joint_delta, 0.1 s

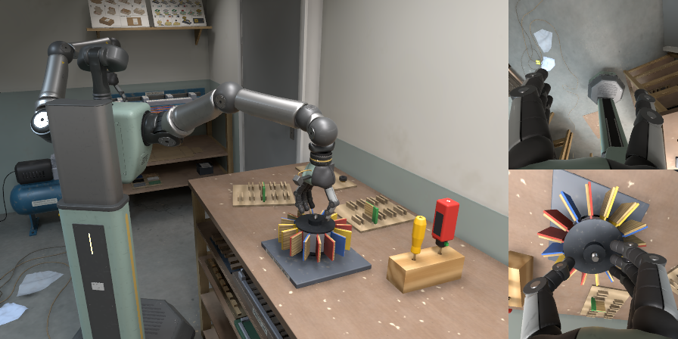R joints 43 135 -134 44 -32 79 -21, -294 -775 158, 4 3 -100, 64 77 5, 54, tips 0 -38 145, 23 34 147, 0 34 147, -23 33 147. L joints 141 12 -143 65 -84 59 -148, 605 235 277, 1 0 -100, 0 -100 0, 126, tips 0 76 145, 23 -74 147, 0 -74 147, -23 -74 147. Torso joints 632. Base. Camera -1366 -728 678, 93 11 -35, 12 -99 -1

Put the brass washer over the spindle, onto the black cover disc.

R489499494483507526502496t500503500i500500499m500500500r500501499 B500500500
